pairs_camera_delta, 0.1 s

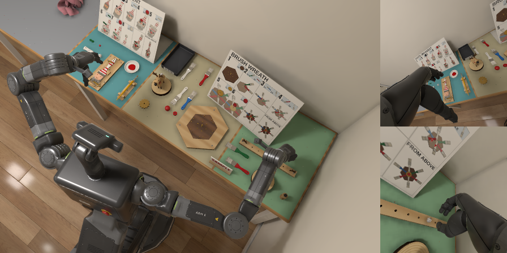R 425 147 1367, 12 49 86, 76 -60 24, 22, tips 15 28 124, 24 65 125, 7 66 125, -9 40 66, -21 39 60. L -404 -226 1223, 0 37 93, -37 86 -35, 96, tips 15 12 123, 21 -106 124, 4 -106 125, -13 -107 122, -28 -104 102. Base. Camera 1419, 0 -38 -93

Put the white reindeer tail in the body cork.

R: position x=+0 y=+11 z=+25 rotation rx=+0.1 ry=+0.0 rz=+0.0 grip=+1 thumb thumb_x=+0 thumb_y=+0 thumb_z=+0 index index_x=+0 index_y=+0 index_z=+0 middle middle_x=+0 middle_y=+0 middle_z=+0 little little_x=+0 little_y=+0 little_z=+0 | L: position x=+0 y=+0 z=+0 rotation rx=+0.1 ry=+0.0 rz=+0.0 | base forward=+0 left=+0 turn_left=+0.0
